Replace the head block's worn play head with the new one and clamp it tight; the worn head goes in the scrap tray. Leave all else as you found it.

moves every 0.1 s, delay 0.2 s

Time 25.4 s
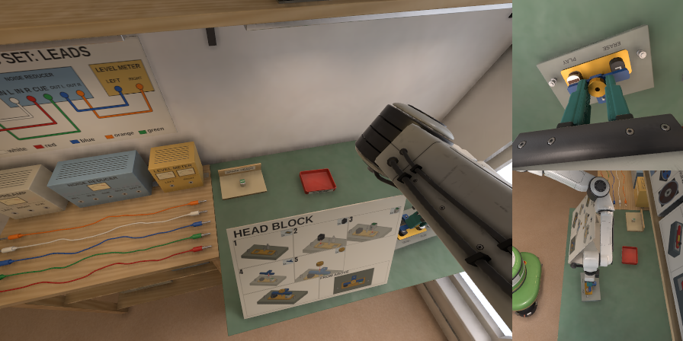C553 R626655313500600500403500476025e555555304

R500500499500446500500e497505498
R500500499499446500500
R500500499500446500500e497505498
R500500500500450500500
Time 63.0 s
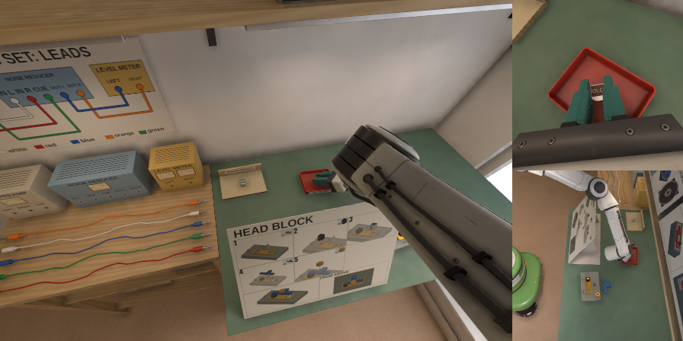C553 R559664362444569545563500578019e547562301

R500500500500500500500
hold
hold
hold
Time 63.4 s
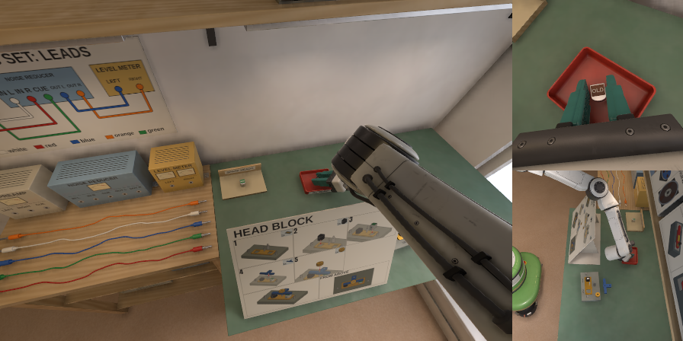C553 R559664362444570544562500578030e547562301

R500498500
R500490500e498490504
R499480500
R494471500500502500500
R486468499499504499500
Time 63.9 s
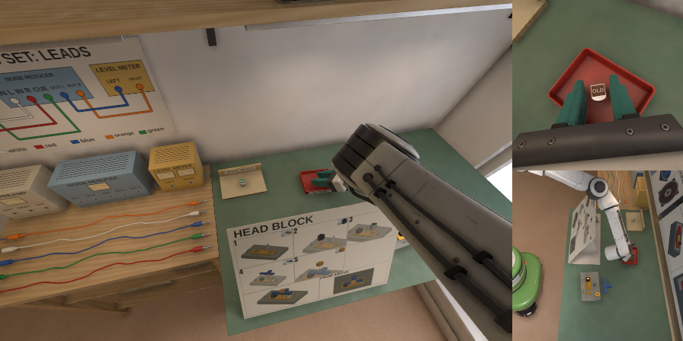C553 R559664362444570545562500578034e547561302

R470477498498507499500e454478497
R457489497497511498500e444483490
R451496497497513498500e440489483
R451497497498514498500e442493478
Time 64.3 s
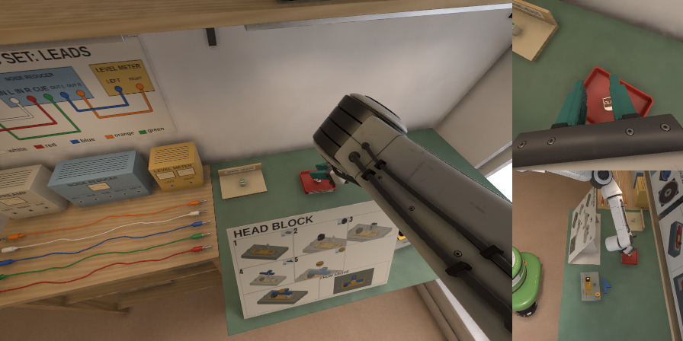C553 R553651362447571547567500574034e534550303

R451499497499514499500e448491476
R451499497499514499500e450494472
R451499497500514499500e452494469
R451498497500514499500e454497465
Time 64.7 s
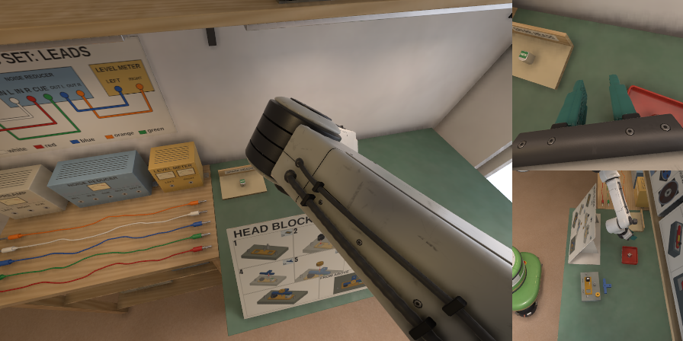C553 R532650361459574554580501559034e510546295

R453497497500514500500e461495467
R455498497501513500500e470491473
R458498498502511500500e476492476
R462498498501510500500e478497475
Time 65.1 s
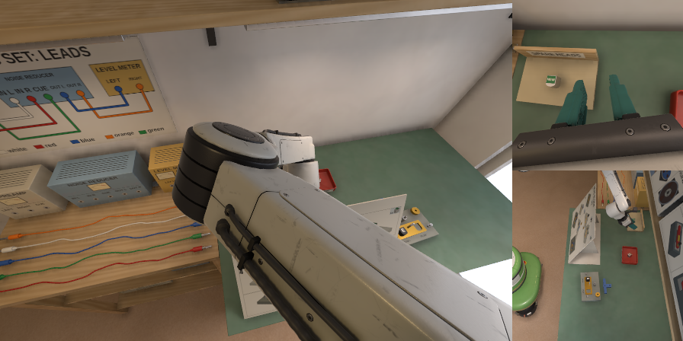C553 R512649360472574561591500542034e491544281

R468499497501509500500
R473501498501508500500
R479505499501506500500
R485509499501504500500
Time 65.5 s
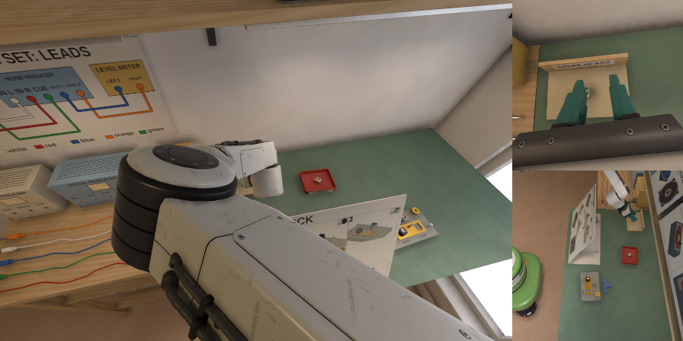C553 R497649359480573565596500529034e482542272

R492510499501502500500
R497508499
R499504500
R500502500500500500500
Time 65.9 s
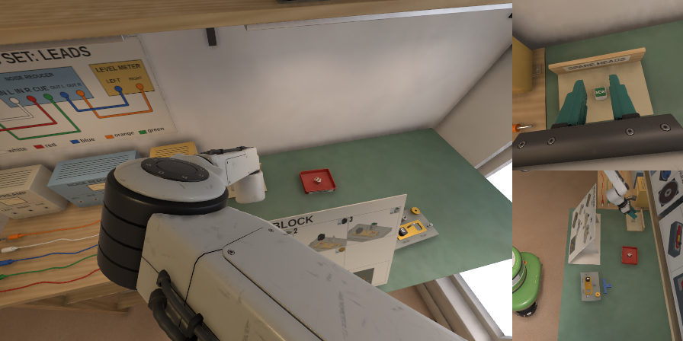C553 R489652358486572568598500521034e481544270

hold
hold
R501507502
R501515503
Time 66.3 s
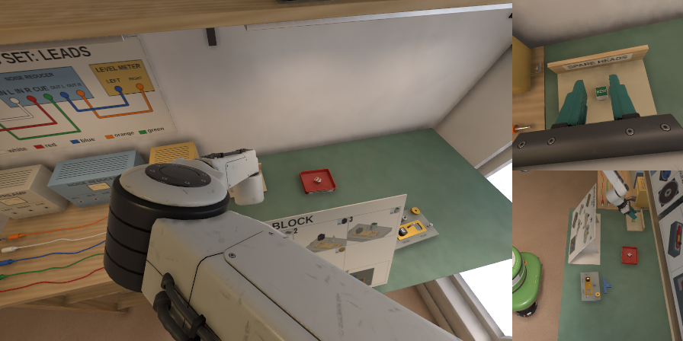C553 R488653359486572568598500521034e481545270

R501518503
R500515501
R500511500
R500508500
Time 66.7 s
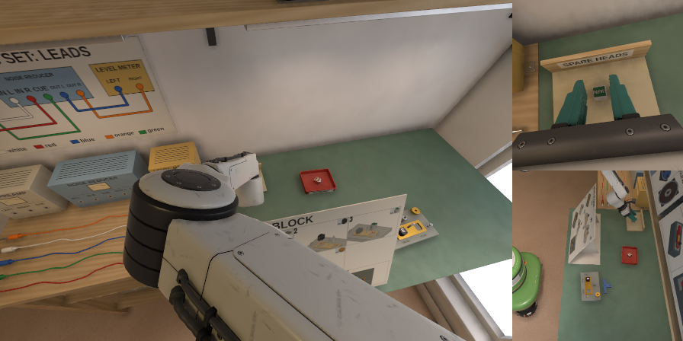C553 R488659360486572568598500521034e483549271

hold
hold
hold
R500500500500500500477
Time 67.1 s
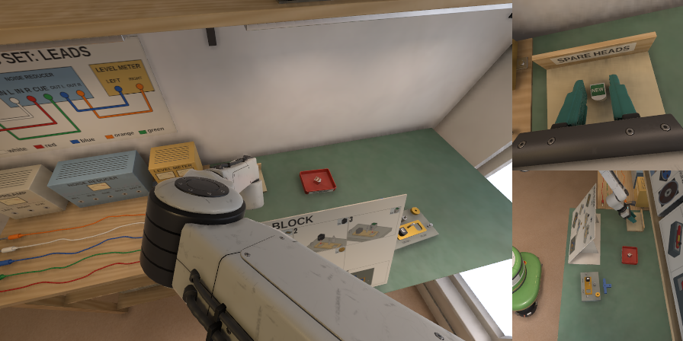C553 R488662360486572568598500521034e485553271

hold
hold
hold
hold
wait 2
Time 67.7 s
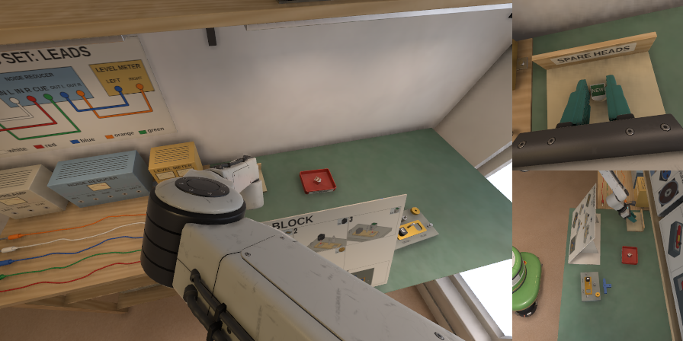C553 R488662360486572568598500521026e485553271

hold
R500493499
R500483499
R504470500
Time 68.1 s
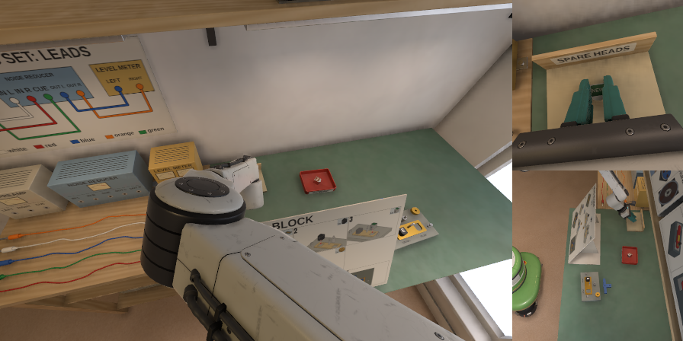C553 R489662360486572568598500521019e485553271

R513460501
R527460502
R541470503500499500500
R551479504
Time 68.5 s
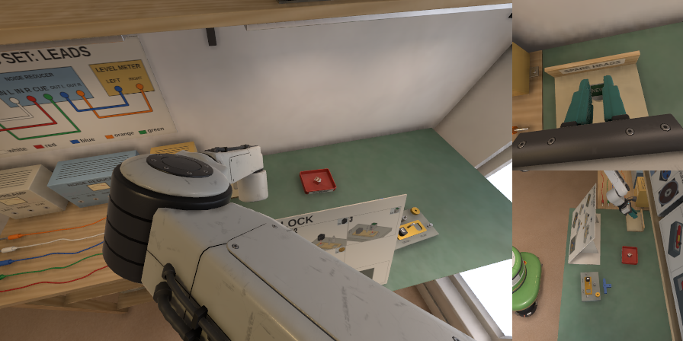C553 R492649360486572568598500521019e482543271

R553483504
R553484504500499500500
R554484504
R554485504
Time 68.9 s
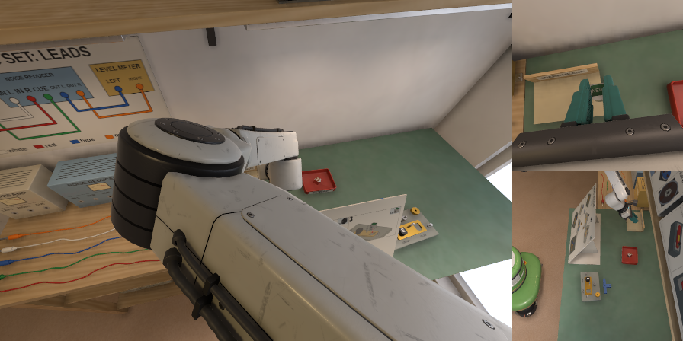C553 R513640361485572568598500522019e484537276

R553485504500499500500
R554484504
R554484504
R553485503500499500500
